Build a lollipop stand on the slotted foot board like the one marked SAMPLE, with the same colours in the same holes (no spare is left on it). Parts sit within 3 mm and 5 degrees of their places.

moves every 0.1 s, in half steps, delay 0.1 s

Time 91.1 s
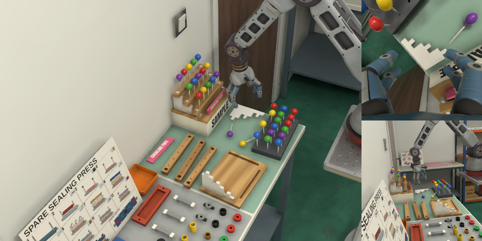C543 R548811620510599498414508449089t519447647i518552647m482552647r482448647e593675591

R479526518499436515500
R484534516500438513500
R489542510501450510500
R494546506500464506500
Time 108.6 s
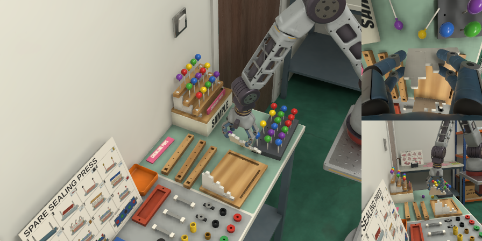C543 R539808563489598518585518450055t519464646i518535647m482539647r482461647e597665553

R501486496494494525500m500466491r500535490
R500490500491498522500
R501492497486498520500m500465490r500536490
R503506501474500515500m500464490r500537489
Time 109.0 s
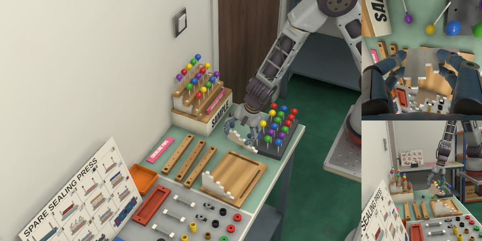C543 R539805562471595513582532453055t519464646i518535647m482539647r482461647e602662555

R499518504465502510500
R497520503468502505500m500463489r500538489
R501514502473500496500m500462489r500538488
R501510502478498493500r500539488
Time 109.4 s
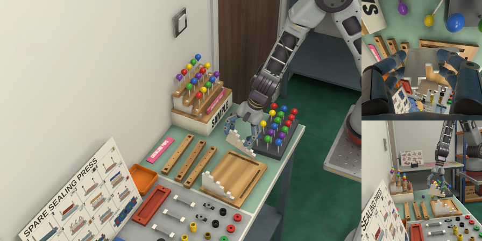C543 R538808561465594492580525446055t519464646i518535647m482539647r482461647e600663562

R501510504480500490500m500461488
R501512504480500492500r500540488
R499512503477498489500m500460488
R497516503475496483500
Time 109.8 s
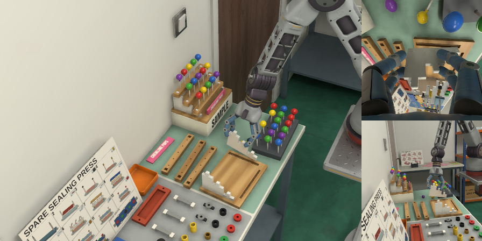C543 R539810561470594481581514443055t519464646i518535647m482539647r482461647e597666567

R497524503480498484500m500459487r500541487
R501532502490498491500
R501526502497500497500
R500514500
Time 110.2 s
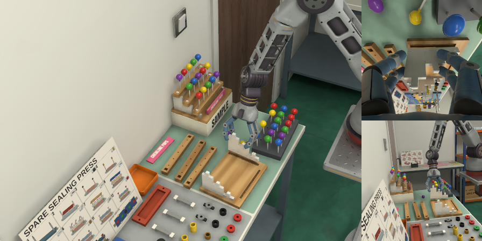C543 R539815562479593470583500444055t519464646i518535647m482539647r482461647e591671571

hold
hold
hold
R500502500496500499500
R500504500494500500500
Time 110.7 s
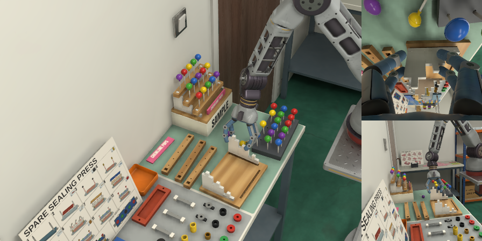C543 R539816562479593470583500444055t519464646i518535647m482539647r482461647e590671572

hold
R500500500498498501500
R500500500
hold
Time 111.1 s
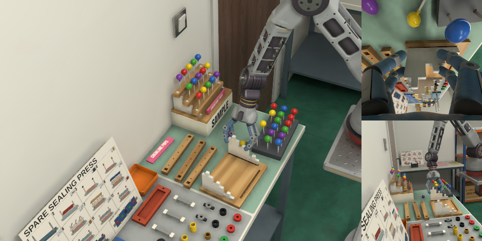C543 R539816561479592467583498444055t519464646i518535647m482539647r482461647e590672573

hold
hold
R500502500
R502504499499502503500
R502506499
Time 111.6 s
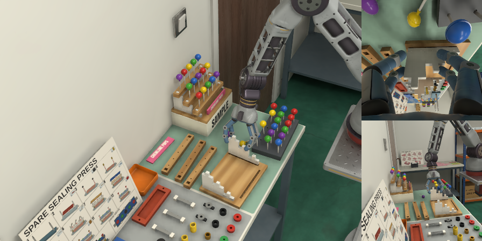C543 R539817561479592466583499444055t519464646i518535647m482539647r482461647e589672573

R502506499
R500508500
R500508500
R500508500
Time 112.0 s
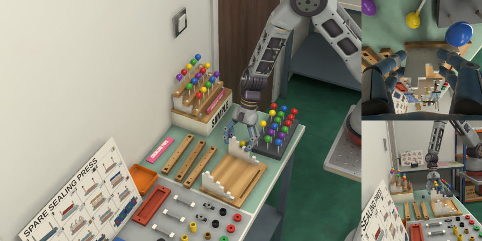C543 R539818561478592466583499444055t519464646i518535647m482539647r482461647e588673573

R501510502
R501508502
hold
hold
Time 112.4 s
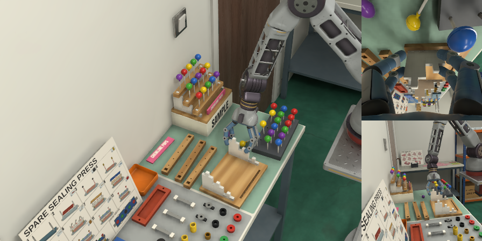C543 R539819562478592466583499444055t519464646i518535647m482539647r482461647e587674574

R500502500t500497500i500503500m500461488r500539488
Rt500493500i500507500m500465490r500535490
Rt500490500i500510500m500468492r500532492
R500500500t500489500i500511500m500473494r500527494
Rm500474495r500526495
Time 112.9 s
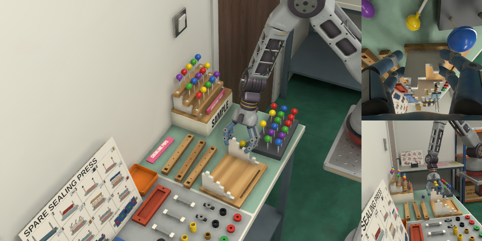C543 R539819562478592466583499444074t519455646i518544647m482539647r482461647e587674574

Rm500476495r500524495
Rm500478496r500522496
Rm500479496r500521496
Rm500481497r500519497
Rm500483497r500517497
Rm500485498r500516498
Rm500486498r500514498
Rm500488498r500512498
Rm500490499r500511499
Rm500491499r500509499
Rm500493499r500507499
Rm500495500r500506499
Rm500496500r500504499
Rm500498500r500503500
Rm500499500r500501500
Rm500501500r500500501
Rm500502500r500499500
Rm500503500r500498500
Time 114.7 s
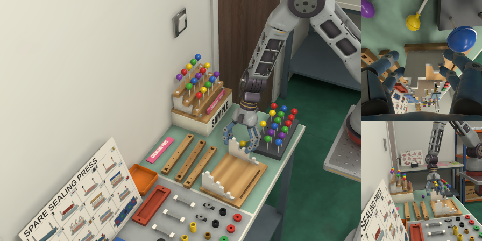C543 R539819562478592466583499444081t519451646i518548647m482542646r482458647e587674574

Rm500505500r500496500
Rm500506500r500494500
hold
Rr500496500
hold
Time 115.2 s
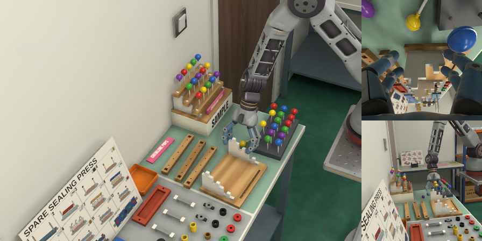C543 R539819561478592466583499444082t519451646i518548647m482548647r482452647e587674574

hold
hold
R504478507
R510454516t500503500i500499500m500498500r500501500
R505430520510500509500t500506500i500495500m500495500r500505500
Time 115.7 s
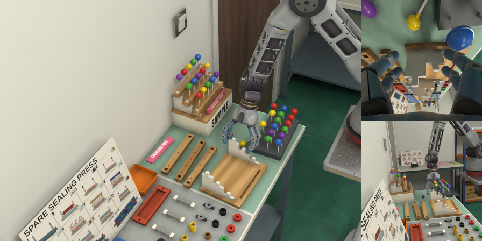C543 R540815563478592466583499444081t519451646i518548647m482548647r482451647e591671574

R490426514519500519500t500509500i500492500m500491500r500508500
R470426506531498528500t500510500i500489500m500489500r500511500
R453438504538498531500t500510500i500488500m500488500r500512500
R454458501536498524500t500510500i500488500m500488500r500512500
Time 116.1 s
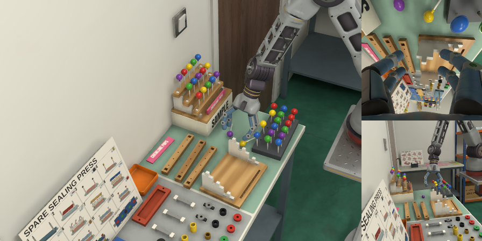C543 R534801566463591483581523446059t519463646i518538647m482537647r482462647e604662566

R466480501525498512500t500511500i500488500m500489500r500512500
R473494503515498506500t500504500i500494499m500495499r500506499
R477498501511500502500t500500501i500499500m500499500r500501500
R477500501511500501500t500501500i500498500m500498500r500502500
